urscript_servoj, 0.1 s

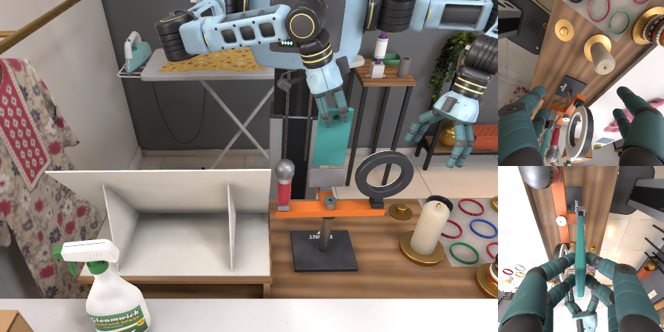R joints 91 16 -76 90 -82 85 67, 442 69 375, -4 34 -94, -99 -13 -1, 6, tips 19 -12 130, 19 11 130, -19 10 131, -19 -12 131. L joints 85 90 -86 124 -83 71 68, 414 306 286, 20 -28 -94, 81 59 0, 99, tips 19 58 131, 19 -57 131, -19 -58 131, -19 58 131. Torso joints 830. Base. Camera 1148 -25 780, -78 -11 -61, -12 99 -2
servoj([1.5846, 0.2774, -1.3276, 1.5748, -1.4308, 1.4899, 1.1750]) # right
rq_move(241) # right
set_thumb([0.019, -0.012, 0.130]) # right
set_index([0.019, 0.011, 0.130]) # right
set_middle([-0.019, 0.010, 0.131]) # right
set_ring([-0.019, -0.012, 0.131]) # right
servoj([1.4899, 1.5725, -1.5036, 2.1595, -1.4527, 1.2319, 1.1931]) # left
rq_move(28) # left
set_thumb([0.019, 0.058, 0.131]) # left
set_index([0.019, -0.057, 0.131]) # left
set_middle([-0.019, -0.058, 0.131]) # left
set_ring([-0.019, 0.058, 0.131]) # left
set_torso([0.830])
set_base([0.000, 0.000, 0.0000])

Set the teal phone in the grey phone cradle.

servoj([1.5801, 0.2781, -1.3298, 1.5740, -1.4311, 1.4892, 1.1640]) # right
rq_move(255) # right
set_thumb([0.019, 0.002, 0.123]) # right
set_index([0.019, -0.011, 0.119]) # right
set_middle([-0.019, -0.015, 0.117]) # right
set_ring([-0.019, 0.011, 0.119]) # right
set_thumb([0.019, 0.058, 0.132]) # left
set_ring([-0.019, 0.057, 0.131]) # left
